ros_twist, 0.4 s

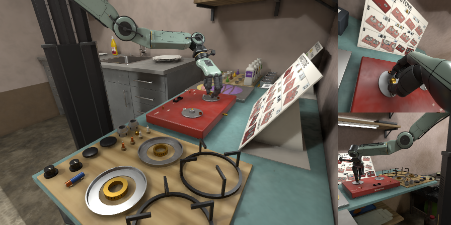R 257 663 85, 0 0 -100, 99 14 0, 28, tips 19 32 149, 30 80 150, 8 80 150, -14 49 80. Base. Camera 1005 258 373, -88 21 -43, 26 97 -4

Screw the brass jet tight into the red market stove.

twist: {linear: {x: -0.001, y: -0.001, z: -0.001}, angular: {x: 0.00, y: 0.00, z: 1.17}}
gripper: {position: 0.028}
thumb: {thumb_x: 0.000, thumb_y: 0.000, thumb_z: 0.000}
index: {index_x: 0.000, index_y: 0.000, index_z: 0.000}
middle: {middle_x: 0.000, middle_y: 0.000, middle_z: 0.000}
ring: {ring_x: 0.000, ring_y: 0.000, ring_z: 0.000}
cmd_vel: {linear: {x: 0.000, y: 0.000}, angular: {z: 0.000}}
